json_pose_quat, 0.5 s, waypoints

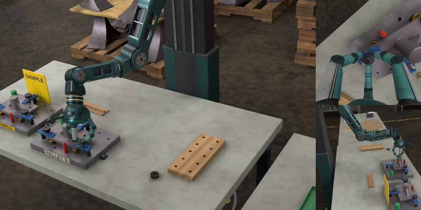R 547 -79 85, -1 -1 -100, -89 -45 1, 32, tips 0 -25 153, 21 12 153, -20 12 152. Base. Camera 1515 1020 1080, -68 -51 -52, -56 82 -8
{"arm": {"position": [0.547, -0.079, 0.085], "rotation": [0.006, 0.852, -0.524, -0.003], "gripper": 0.032, "thumb": [0.000, -0.025, 0.153], "index": [0.021, 0.012, 0.153], "middle": [-0.020, 0.012, 0.152]}, "base": [0.000, 0.000, 0.000]}

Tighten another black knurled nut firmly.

{"arm": {"position": [0.549, -0.080, 0.085], "rotation": [0.002, 0.999, 0.040, -0.002], "gripper": 0.036, "thumb": [0.000, -0.027, 0.152], "index": [0.022, 0.013, 0.152], "middle": [-0.022, 0.013, 0.152]}}
